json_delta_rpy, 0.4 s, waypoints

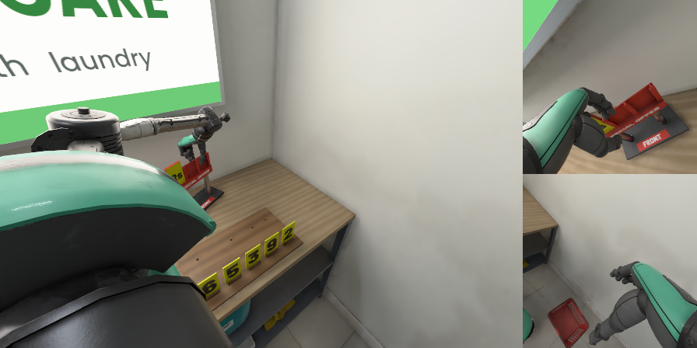R 249 -292 579, 0 0 -100, 99 17 0, 96, tips 15 -12 123, 21 106 124, 4 106 125, -13 107 122, -28 104 102. L 323 741 265, -5 5 -100, 31 -95 -6, 36, tips 15 -22 124, 23 -72 125, 7 -72 126, -10 -40 66, -21 -39 59. Base. Head 48 36. Camera 60 65 687, 54 60 -59, 74 -67 0

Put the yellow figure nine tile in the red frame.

{"right": {"position": {"x": 0.2, "y": 0.0, "z": 0.0}, "thumb": {"thumb_x": 0.0, "thumb_y": 0.1, "thumb_z": 0.0}}, "left": {"position": {"x": 23.5, "y": -144.9, "z": -42.8}, "rotation": {"roll": -1.3, "pitch": -1.0, "yaw": -8.8}, "grip": 0.38, "thumb": {"thumb_x": 0.1, "thumb_y": 0.4, "thumb_z": 0.7}, "ring": {"ring_x": -0.1, "ring_y": -0.1, "ring_z": -0.1}, "little": {"little_x": 0.3, "little_y": 0.1, "little_z": 0.0}}, "head": {"pan": -0.1, "tilt": -0.1}}
